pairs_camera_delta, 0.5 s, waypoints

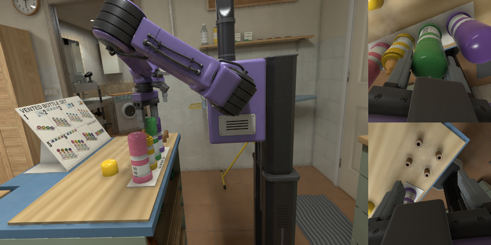R -141 -110 1086, 8 97 23, 77 -21 60, 94. L -137 3 820, 8 97 23, 57 -24 78, 57. Base. Camera 344, -8 -97 -23

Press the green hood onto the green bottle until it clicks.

R: position x=-1 y=+1 z=+0 | L: position x=+0 y=+11 z=+3 grip=-10 | base forward=+0 left=+0 turn_left=+0.0
